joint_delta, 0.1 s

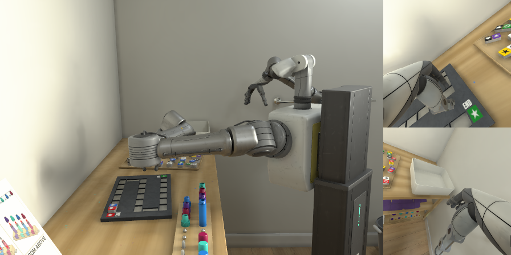R joints 42 82 -2 123 81 -98 44, 547 -423 1061, 0 0 -100, 100 0 0, 104, tips 9 -10 133, 25 112 135, 7 113 135, -11 113 131. L joints 63 69 -61 131 53 -106 113, 590 305 861, 0 0 -100, -73 -68 0, 19, tips 15 -27 134, 16 -76 135, 7 -47 80, -11 -43 71. Torso joints 552. Base. Camera -593 1269 1349, 68 -70 -20, -72 -69 -2

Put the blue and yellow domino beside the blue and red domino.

R493500503503499503501500 L600429403447524513548501t500500500i500500500m500500500r500500500 T503 B500500500
